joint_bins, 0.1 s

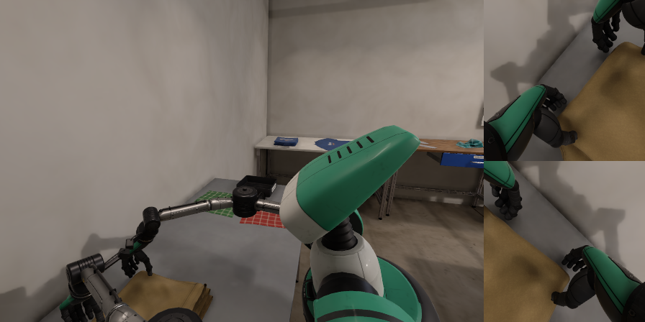R joints 105 19 -92 57 77 -69 40, 702 -98 67, -20 1 -98, 98 1 -20, 60, tips 15 9 124, 21 84 125, 4 84 125, -13 84 122, -27 84 110. L joints 108 15 -100 46 94 -63 12, 716 92 68, -19 8 -98, -92 33 21, 60, tips 15 -9 124, 21 -84 125, 4 -84 125, -12 -82 122, -27 -84 109. Torso joints 164. Base. Camera 200 506 681, 20 -94 -29, -98 -20 -1

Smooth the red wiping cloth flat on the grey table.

128 128 128 128 128 128 128 160 128 128 128 128 128 128 128 128 128 128 128 128 128 128 128 128 128 128 128 128 128 128 161 128 128 128 128 128 128 128 128 128 128 128 128 128 128 128 128 128 128 128
